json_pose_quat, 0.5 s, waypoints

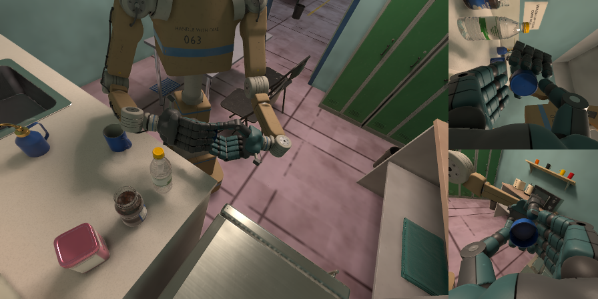R 459 -105 1118, 37 92 -12, 86 -29 41, 57, tips 0 -42 179, 43 41 183, 14 41 183, -14 41 184, -43 41 183. L 481 -65 1109, -37 -92 13, 2 13 99, 68, tips 0 48 180, 43 -46 184, 14 -46 184, -14 -46 184, -43 -46 184. Camera 933 -344 1690, -51 37 -78, 40 90 16
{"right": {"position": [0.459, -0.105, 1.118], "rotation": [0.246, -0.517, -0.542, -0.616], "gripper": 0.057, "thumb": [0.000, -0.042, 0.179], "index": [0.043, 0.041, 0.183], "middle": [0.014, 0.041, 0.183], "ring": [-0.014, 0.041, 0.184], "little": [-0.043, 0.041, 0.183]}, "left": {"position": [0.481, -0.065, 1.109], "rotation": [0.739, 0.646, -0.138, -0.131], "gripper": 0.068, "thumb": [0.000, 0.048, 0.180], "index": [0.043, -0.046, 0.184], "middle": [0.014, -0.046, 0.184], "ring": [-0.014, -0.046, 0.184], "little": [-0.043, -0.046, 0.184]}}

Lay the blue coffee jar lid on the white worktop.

{"right": {"position": [0.407, -0.154, 1.101], "rotation": [0.258, -0.556, -0.607, -0.505], "gripper": 0.042, "thumb": [0.000, -0.013, 0.171], "index": [0.043, 0.027, 0.181], "middle": [0.014, 0.027, 0.181], "ring": [-0.014, 0.027, 0.181], "little": [-0.043, 0.028, 0.181]}, "left": {"position": [0.478, -0.029, 1.114], "rotation": [0.740, 0.645, -0.151, -0.115], "gripper": 0.074, "thumb": [0.000, 0.051, 0.180], "index": [0.043, -0.048, 0.184], "middle": [0.014, -0.048, 0.184], "ring": [-0.014, -0.049, 0.184], "little": [-0.043, -0.048, 0.184]}}
